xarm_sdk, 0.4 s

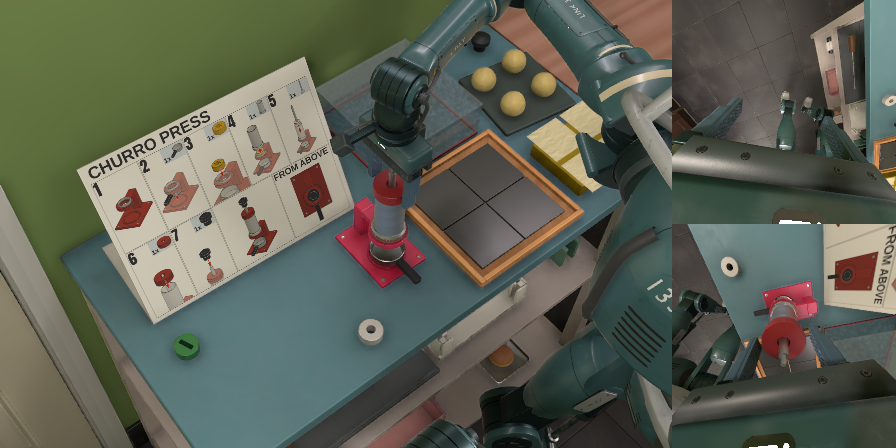R 355 -308 194, 0 0 -100, 56 -83 0, 68. L 387 228 263, 0 0 -100, 0 -100 0, 110. Base. Camera 497 507 1242, -4 -58 -81, -100 8 0
right.set_servo_cartesian([354.8, -308.5, 194.0, 180.0, 0.1, 34.0])
right.set_gripper_position(523)
left.set_servo_cartesian([386.5, 227.7, 263.5, -180.0, -0.1, 0.1])
left.set_gripper_position(850)
base.move(0.0, 0.0, 0.0)

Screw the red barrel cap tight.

right.set_servo_cartesian([355.0, -308.4, 194.0, 180.0, 0.1, 34.2])
right.set_gripper_position(220)
base.move(-0.1, 0.0, 0.0)
